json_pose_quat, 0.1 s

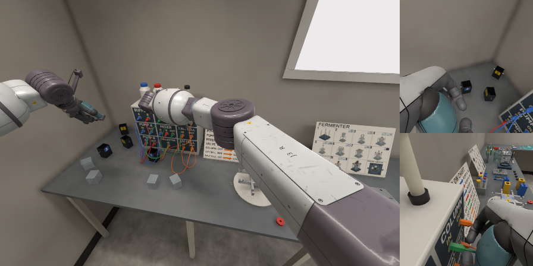R 905 57 1061, 49 -5 -87, -26 -96 -10, 7, tips 25 38 133, 26 78 136, 8 54 92. L 781 423 1186, 38 -45 -81, -37 -88 31, 6, tips 24 -39 133, 26 -77 135, 9 -54 93. Base. Camera 151 -6 1537, 81 -6 -58, -7 -100 0
{"right": {"position": [0.905, 0.057, 1.061], "rotation": [0.012, -0.957, 0.141, -0.253], "gripper": 0.007, "thumb": [0.025, 0.038, 0.133], "index": [0.026, 0.078, 0.136], "middle": [0.008, 0.054, 0.092]}, "left": {"position": [0.781, 0.423, 1.186], "rotation": [0.201, 0.940, -0.147, 0.234], "gripper": 0.006, "thumb": [0.024, -0.039, 0.133], "index": [0.026, -0.077, 0.135], "middle": [0.009, -0.054, 0.093]}, "base": [0.000, 0.000, 0.000]}

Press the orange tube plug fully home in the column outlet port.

{"right": {"position": [0.906, 0.057, 1.062], "rotation": [0.013, -0.957, 0.142, -0.253], "thumb": [0.024, 0.039, 0.133], "middle": [0.008, 0.054, 0.093]}}
